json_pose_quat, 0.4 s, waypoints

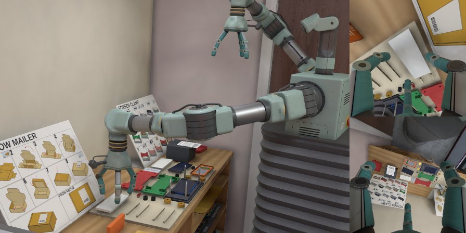R 382 2 512, 0 0 -100, 0 100 0, 142, tips 0 -82 147, 71 41 147, -71 41 147. L 513 555 56, -1 0 -100, 98 22 -1, 85, tips 0 51 146, 44 -25 147, -44 -25 147. Base. Camera -282 1517 577, 51 -84 -20, -85 -53 6
{"right": {"position": [0.382, 0.002, 0.512], "rotation": [0.002, -0.001, -1.000, 0.001], "gripper": 0.142, "thumb": [0.000, -0.082, 0.147], "index": [0.071, 0.041, 0.147], "middle": [-0.071, 0.041, 0.147]}, "left": {"position": [0.513, 0.555, 0.056], "rotation": [0.002, -0.624, -0.781, 0.001], "gripper": 0.085, "thumb": [0.000, 0.051, 0.146], "index": [0.044, -0.025, 0.147], "middle": [-0.044, -0.025, 0.147]}, "base": [0.000, 0.000, 0.000]}

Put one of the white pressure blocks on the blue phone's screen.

{"left": {"position": [0.514, 0.554, 0.030], "rotation": [-0.003, -0.624, -0.782, -0.001], "gripper": 0.087, "index": [0.044, -0.026, 0.147], "middle": [-0.045, -0.025, 0.147]}}
